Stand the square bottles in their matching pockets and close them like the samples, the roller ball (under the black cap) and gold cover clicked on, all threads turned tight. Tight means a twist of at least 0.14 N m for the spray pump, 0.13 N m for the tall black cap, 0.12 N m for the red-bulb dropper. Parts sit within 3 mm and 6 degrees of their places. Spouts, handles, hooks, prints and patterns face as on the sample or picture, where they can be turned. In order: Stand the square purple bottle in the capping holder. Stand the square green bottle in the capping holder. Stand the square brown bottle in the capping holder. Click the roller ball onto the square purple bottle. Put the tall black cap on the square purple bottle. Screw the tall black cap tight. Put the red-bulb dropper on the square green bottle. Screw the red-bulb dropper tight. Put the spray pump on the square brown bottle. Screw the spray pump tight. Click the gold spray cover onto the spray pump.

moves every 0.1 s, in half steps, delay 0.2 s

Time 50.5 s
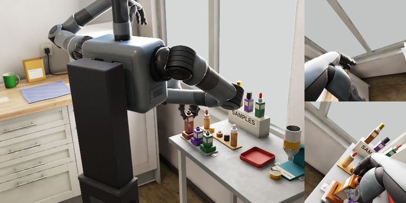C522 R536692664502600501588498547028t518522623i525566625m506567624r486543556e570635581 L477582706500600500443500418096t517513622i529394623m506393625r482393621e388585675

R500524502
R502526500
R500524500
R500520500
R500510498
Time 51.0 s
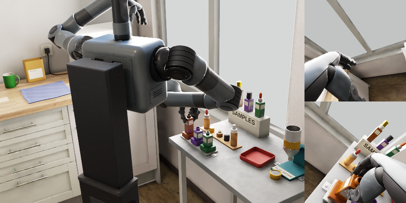C522 R536698665502600500588498547028t517522623i525566625m506567624r486543556e568637582 L477582706500600500443500418096t517513622i529394623m506393625r482393621e388585675

R500502498
hold
hold
Rt502517497i499491498m500493498 L514516506502510498500
R500498500t500503500i500498500m500499500 L530534513504522496500
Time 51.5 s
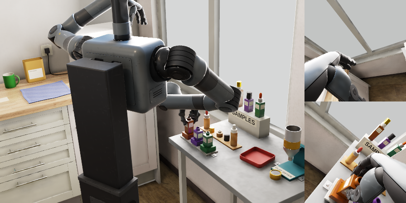C522 R536700665502600500588498547028t517522623i525566625m506567624r486543556e568637581 L477582706500600500443500418096t517513622i529394623m506393625r482393621e388585675

Rt500499500i500501500m500501500 L546552523506534496500
Rt500499500i500501500m500501500 L557564531506544494500
Rt500499499i500502499m500502499 L565572535506550492500
R500496500t500498500i500502500m500502500 L567576535508552490500
R500480500t500495500i501508500m500507500r500499503 L567578535508552490500
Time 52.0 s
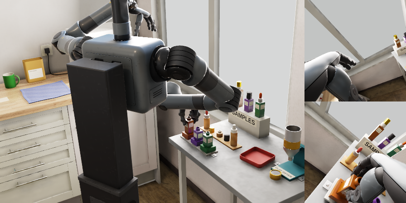C522 R536700665502600500588498547033t516519624i525568625m506569625r486543556e568637581 L490596713506600503419507442096t517513622i529394623m506393625r482393621e392596678

R502460500t500496500r500498506e510486506 L567576535506550488500
R504438498t500499500r500498507e516478506 L569576535504550488500
R514428498t500502500r500499506e520476502 L569576535504552488500
R544454497500500498500r500499505e528478485 L567576537502552488500
R574490495502502496500e533480469 L567578537500550488500
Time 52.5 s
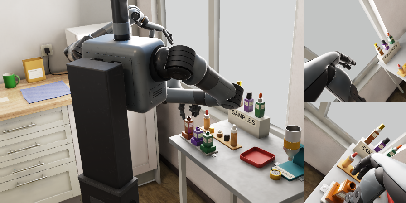C522 R538686664502600501588498547043t516517624i526576625m506576625r487541564e571633582 L511619723519598501402519492096t517513622i529394623m506393625r482393621e405610681

R588522492502500496500e531484461 L563584535500546490500
R588542492502500496500i500499500e523488462 L557588529502540492500
R584552492502500496500e517492464 L540590519502530494500
R580554492504500496500e513496470 L524586514500520494500
R570552493e510498476 L510570508500512496500
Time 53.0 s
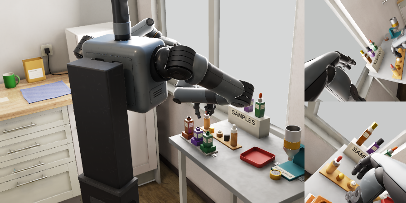C522 R562695663506600502588494547042t516518624i526576625m506576625r487540566e578629572 L526642730525596492408527528096t517513622i529394623m506393625r482393621e428616684

R560546495502500496500 L504546504
R542538495 L500522502
R524530496 L498508500
R510516498502500500500
R502504500
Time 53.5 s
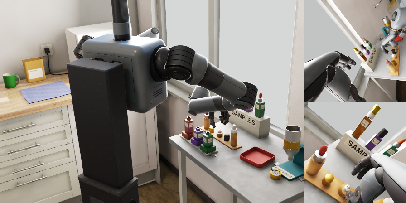C522 R574706661508600503588491547042t516518624i526575625m506576625r487540566e579630568 L527651731526596491409528531096t517513622i529394623m506393625r482393621e433619683

hold
hold
R500514500t500505500i499493500m500495500
R500530500
R500534500t500505500i499493500m500495500
R500526500t500504500i499493500m500495500
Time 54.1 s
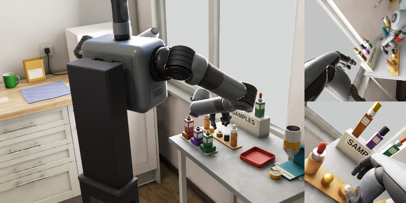C522 R574708661508600503588491547037t516520624i526572625m506573625r487540566e578631568 L527651731526596491409528531096t517513622i529394623m506393625r482393621e432619683

R498514498t500504500i499493500m500495500
Rt500504500i499493499m500495500
R500500500t500505500i499493499m500495500
Rt500505500i499494500m500495500
Rt500505500i500495500m500495500
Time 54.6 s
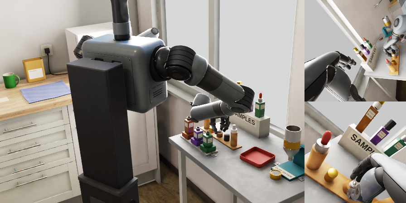C522 R574713661508600504588491547020t517526624i525560625m506565625r487540566e577633569 L527651731526596491409528531096t517513622i529394623m506393625r482393621e432619683

Rt500506500i500498500m500495500
Rt500501500i500500499m500495500
R500498498m500494500
R498480498m500494499e510488500
R492460494t501509498i500496499m500498498e514484496
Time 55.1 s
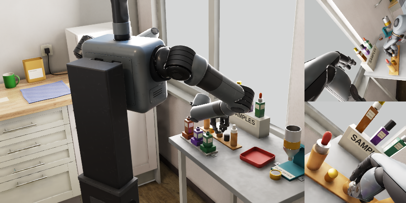C522 R574712662508600504588491547013t516529624i524558625m506558625r487540566e577633569 L527651731526596491409528531096t517513622i529394623m506393625r482393621e432619683

R470446485t502520495i499492498m500495497r500500498e514486488
R445442471t502520494m500495497r500500497e510492484
R425446461t502519494i499491497m500492496e504498486
R419452456t502520493i499489496m500491495r500500497e498506490
R419462456t502522492i499487495m500489494r500500497e494512494
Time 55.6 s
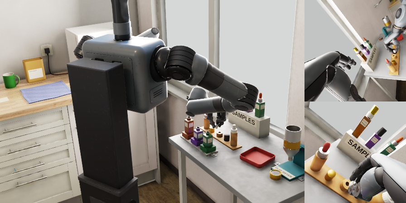C522 R563699656508600504588491547009t517532624i524558625m506558625r487540564e580630565 L527651731526596491409528531096t517513622i529394623m506393625r482393621e432619683

R425472459t503524490i499486494m500488494r500500497e490516498
R443486471t503526490i499486494r500500497e488516502
R462498481r500500497e488514504
R480504488e492508502
R492502496
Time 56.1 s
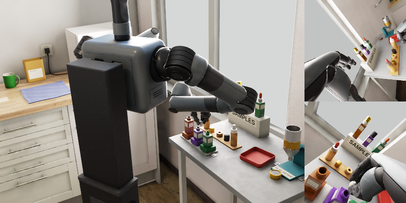C522 R546692647508600504588491547008t516532624i524557624m506557624r487540559e578633564 L527651731526596491409528531096t517513622i529394623m506393625r482393621e432619683

Rr500501499
hold
Rt504529488i499485494m500487493r500501499
R500504502500500502500t505531487i499484493m500486493r500501499
R500510502500502504500m500485492r500501499
R500516500r500502499
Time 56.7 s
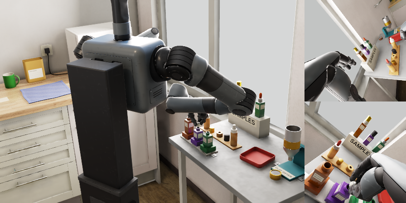C522 R545693646508600504588491547008t516532623i524557624m506557624r487541557e577634564 L527651731526596491409528531096t517513622i529394623m506393625r482393621e432619683

R500518500i499483493
R500518500
R500518500
R500522498
R500528498
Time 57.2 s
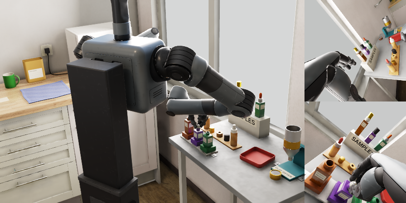C522 R545696647506600504589492546008t516532623i524556624m506557624r486543556e576635564 L527651731526596491409528531096t517513622i529394623m506393625r482393621e432619683

R502536498t505532486i499485493m500486493
R502542498
R502544498
R502548498
hold
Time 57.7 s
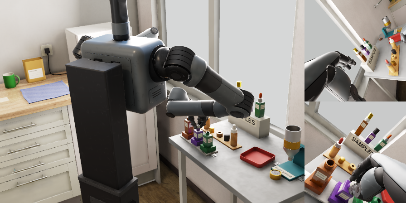C522 R545697647507600506589491546008t515533623i524556624m506557623r486543556e576636564 L526650730527596491409528531096t517513622i529394623m506393625r482393621e433619683

R506504508500500500500
hold
R506508508500500500500 L504504508
hold
hold
